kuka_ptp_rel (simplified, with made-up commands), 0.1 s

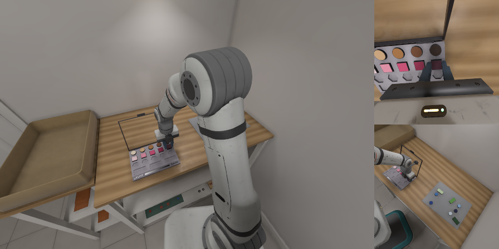R joints -26 20 118 0 41 8, 462 200 827, 1 1 -100, 31 -95 -1, 26. Torso joints 372. Base. Camera 6 142 1408, 72 -7 -69, -9 -100 0

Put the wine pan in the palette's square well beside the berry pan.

PTP_REL {A1 -0.01, A2 0.16, A3 0.05, A4 0.00, A5 -0.21, A6 0.01}
GRIP(21.4)
